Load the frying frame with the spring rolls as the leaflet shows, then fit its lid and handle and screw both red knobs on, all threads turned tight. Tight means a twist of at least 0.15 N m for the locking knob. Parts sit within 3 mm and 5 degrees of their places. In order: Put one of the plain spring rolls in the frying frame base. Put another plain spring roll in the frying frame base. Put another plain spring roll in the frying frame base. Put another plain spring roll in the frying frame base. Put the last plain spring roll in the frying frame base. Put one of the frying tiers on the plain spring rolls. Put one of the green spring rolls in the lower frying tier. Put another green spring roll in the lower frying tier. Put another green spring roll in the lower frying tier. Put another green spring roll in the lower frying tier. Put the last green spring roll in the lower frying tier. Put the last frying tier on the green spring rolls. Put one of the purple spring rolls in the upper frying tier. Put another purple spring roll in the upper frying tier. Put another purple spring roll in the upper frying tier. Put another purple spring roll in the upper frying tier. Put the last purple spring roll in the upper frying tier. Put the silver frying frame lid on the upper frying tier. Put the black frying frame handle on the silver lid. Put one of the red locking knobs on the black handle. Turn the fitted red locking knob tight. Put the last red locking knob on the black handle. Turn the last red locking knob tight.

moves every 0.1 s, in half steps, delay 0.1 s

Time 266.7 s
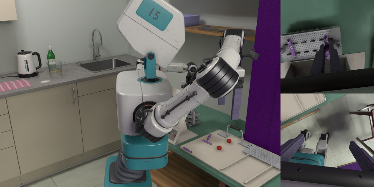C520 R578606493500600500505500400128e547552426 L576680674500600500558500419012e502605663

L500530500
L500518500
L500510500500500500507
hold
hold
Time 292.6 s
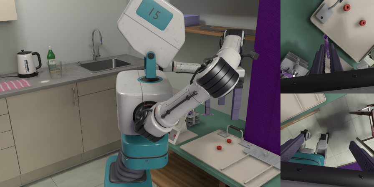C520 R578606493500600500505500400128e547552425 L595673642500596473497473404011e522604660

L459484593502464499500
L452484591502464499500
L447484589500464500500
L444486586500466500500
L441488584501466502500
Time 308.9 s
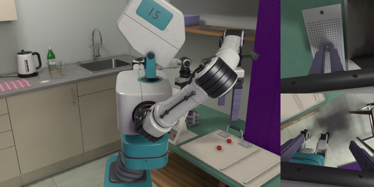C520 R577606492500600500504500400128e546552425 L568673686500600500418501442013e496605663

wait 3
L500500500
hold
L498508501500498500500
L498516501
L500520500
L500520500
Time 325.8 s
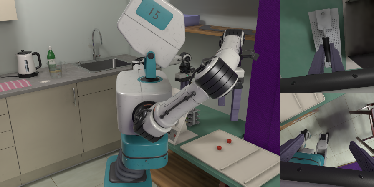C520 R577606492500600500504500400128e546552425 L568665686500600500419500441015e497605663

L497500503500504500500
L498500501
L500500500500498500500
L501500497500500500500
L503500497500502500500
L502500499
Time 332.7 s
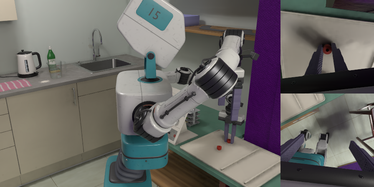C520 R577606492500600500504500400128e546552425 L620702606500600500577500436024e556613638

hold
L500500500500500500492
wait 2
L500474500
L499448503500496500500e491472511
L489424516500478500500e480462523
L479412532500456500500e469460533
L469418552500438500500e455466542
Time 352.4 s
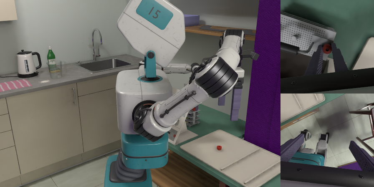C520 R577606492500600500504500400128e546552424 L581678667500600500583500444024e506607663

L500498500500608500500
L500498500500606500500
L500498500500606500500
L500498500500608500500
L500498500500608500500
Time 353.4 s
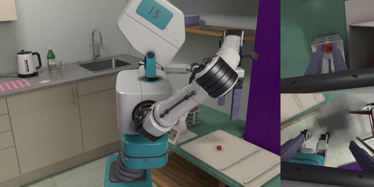C520 R577606492500600500504500400128e546552424 L581678667500600500417500444024e506607663

L500498500502606499500
L500498500500606500500
L500498500500608500500
L500498500502608499500
L500498500502608499500
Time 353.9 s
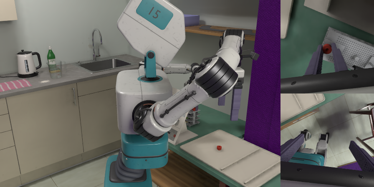C520 R577606492500600500504500400128e546552424 L581678667500600500414500551024e506608663

L500498500500608500500
L500498500500598500500
L500498500500560500500
L500498500500522500500
hold
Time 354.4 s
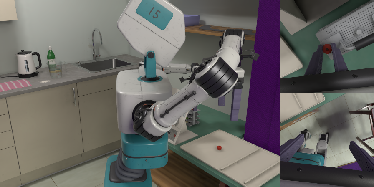C520 R577606492500600500504500400128e546552424 L581678667500600500475500597024e506608663

hold
hold
hold
L500496500
hold
hold
L500496500500500500510
L500496500500500500507
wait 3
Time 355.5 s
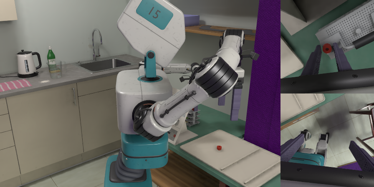C520 R577606492500600500504500400128e546552424 L581678667501600500476500597034e506608663

hold
L500502500500476500500
L500500500500434500500
L500500500500406500500
L499500498500400500500
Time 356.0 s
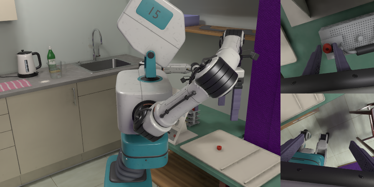C520 R577606492500600500504500400128e546552425 L581678667501600500446500584031e506608663

L499500498500398500500
L500500500500398500500
L500500500498398501500
L500500500498398501500
L500500500500398500500
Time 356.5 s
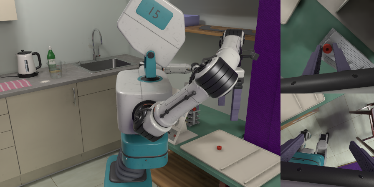C520 R577606492500600500504500400128e546552424 L581678667500600500400500502031e506608663

L500500500500398500500
L500500500499398498500
L500500500499398498500
L500500500500398500500
L500500500500398500500
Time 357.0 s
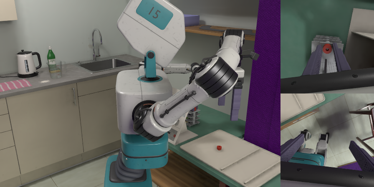C520 R577606492500600500504500400128e546552424 L581678667500600500443500418031e506608663

L500500500500398500500
L500500500500398500500
L500500500500398500500
L500500500500398500500
L500500500500420500500
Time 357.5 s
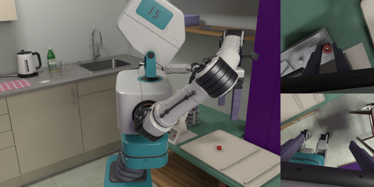C520 R577606492500600500504500400128e546552424 L581678667500600500536500407031e506608663

L500500500499462498500
hold
L500500500500500500500
L500500500500500500487
hold
hold
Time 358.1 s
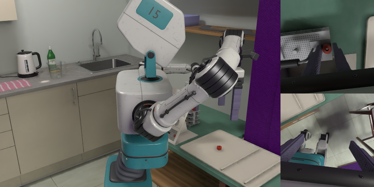C520 R577606492500600500504500400128e546552424 L581678667501600500560500420031e506608663

hold
hold
hold
L500500500500524500493
L500500500501566502504
L500500500501592502500
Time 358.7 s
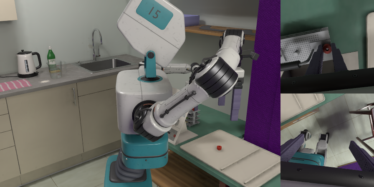C520 R577606492500600500504500400128e546552424 L581678667501600500548500412023e506608663

L500500500500598500500
L500500500500600500500
L500500500500602500500
L500500500502602499500
L500500500502600499500
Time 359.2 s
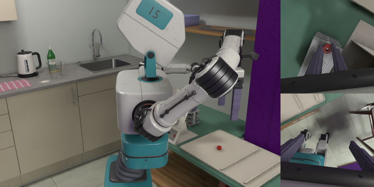C520 R577606492500600500504500400128e546552424 L581678667500600500456500410023e506608663

L500500500500600500500
L500500500500600500500
L500500500502600499500
L500500500502602499500
L500500500500580500500
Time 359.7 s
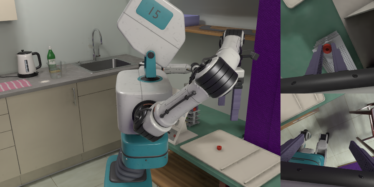C520 R577606492500600500504500400128e546552424 L581678667500600500403500475023e506608663

L500500500500538500500
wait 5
L500500500500502500500
hold
hold
L500502500500502500511
hold
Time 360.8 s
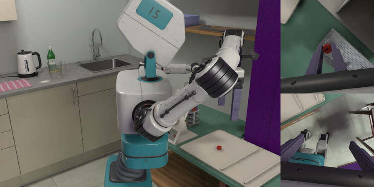C520 R577606492500600500504500400128e546552424 L581678667500600500401500511023e506608663

hold
hold
hold
hold
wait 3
Le501492502
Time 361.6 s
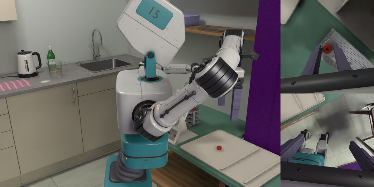C520 R577606492500600500504500400128e546552424 L581678667500600500401500511034e506608663

hold
L503498501e501494502
Re500502500 Le503490501
hold
hold
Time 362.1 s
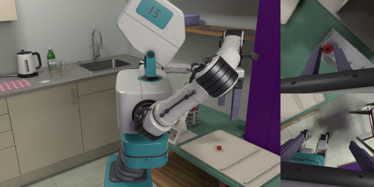C520 R577606492500600500504500400128e546551424 L581678667500600500401500511034e506606663

hold
Le499496503
hold
Le501498502
Re500502500 Le502488499
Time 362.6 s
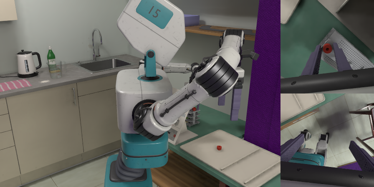C520 R577606492500600500504500400128e546551424 L581678667500600500401500511034e506605663

hold
hold
hold
hold
hold
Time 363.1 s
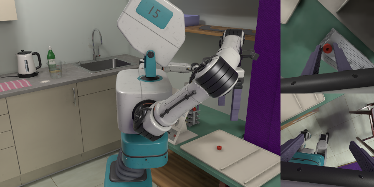C520 R577606492500600500504500400128e546552424 L581678667501600500401501511034e507604663

L500476500
L499450498500498500500
L503428491500482500500
L510418480500466500500
L522442459500452500500
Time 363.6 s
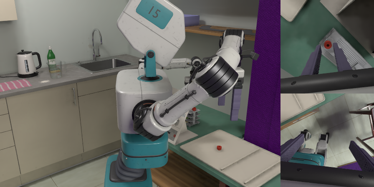C520 R577606492500600500504500400128e546552424 L582666666501600500400501502034e506603663

L532476437501442502500
L539504420501432502500
L540520411500424500500
L538524405497420499500
L535526402497420499500e554502486
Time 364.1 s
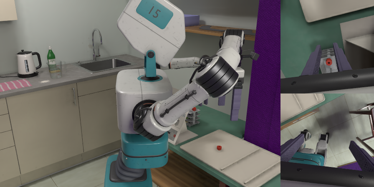C520 R577606492500600500504500400128e546551424 L592663646500600501418501443034e517603661

L531526402499420498500e556500484
L528524400499418498500e554502480
L522524400497418499500
L518524400497420499500
L513524399500420500500
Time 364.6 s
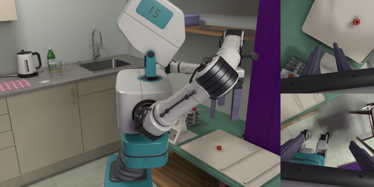C520 R577606492500600500504500400128e546551424 L599670618500600500481501402034e532604656

L510526396500420500500
L505530399497420499500
L502536409497424499500
L500554430500432500500e538518469
L502568455500446500500
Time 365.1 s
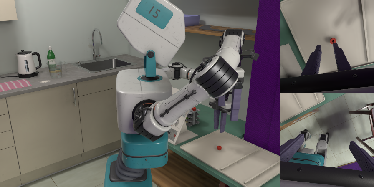C520 R577606492500600500504500400128e546551424 L601679592500600501552500415034e548608646

L501558479497468499500
L500536494499486498500
L498516501
L500506500
hold
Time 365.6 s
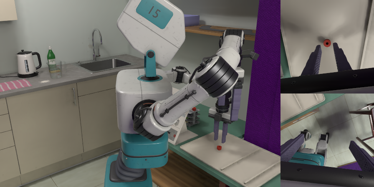C520 R577606492500600500504500400128e546551424 L601690587500600501569500428034e552613643

hold
hold
L500512500498490501500
L500524500498478501500
L501530502500472500500
L501534502500470500500
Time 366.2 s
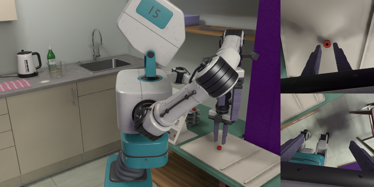C520 R577606492500600500504500400128e546551424 L601692587500600500573500432034e551615643

L500536500500478500500
L500536500500490500500
L500526500
L500512500
L500504500
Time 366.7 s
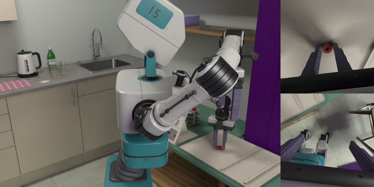C520 R577606492500600500504500400128e546551424 L602702588500600500584500446034e552619641

hold
L500500500500500500484
hold
hold
hold
hold
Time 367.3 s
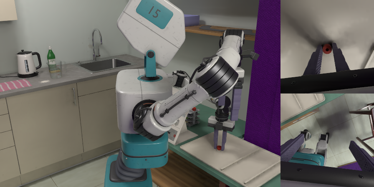C520 R577606492500600500504500400128e546551424 L602702588500600500584500446024e552619641

hold
L500500500500500500493
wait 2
L500478500
L500452500500498500500
L498424501500488500500
L499404503500474500500
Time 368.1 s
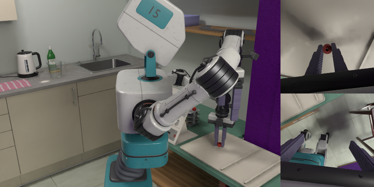C520 R577606492500600500504500400128e546551424 L602695588500600500585500448023e551617642

L495400510501462502500e494458513
L490404522501454502500e487458517
L482420548500452500500e466468530
L473438572501452502500e447472543
L467456585499450503500
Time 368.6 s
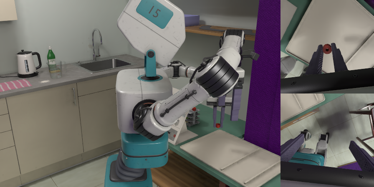C520 R577606492500600500504500400128e547551424 L599672593501600500598499480023e547607648

L465470592499450503500
L464480596501452502500
L464486596503452501500
L462488597500452500500
L462490597500452500500
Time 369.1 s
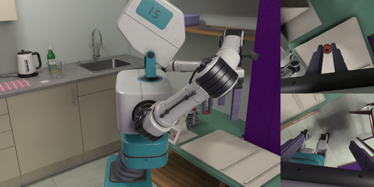C520 R577606492500600500504500400128e546552424 L590663619500600500596500528023e526604659

L462490597501450502500
L464488596503450501500
L464488596503452501500
L462488597500452500500
L462488597500450500500
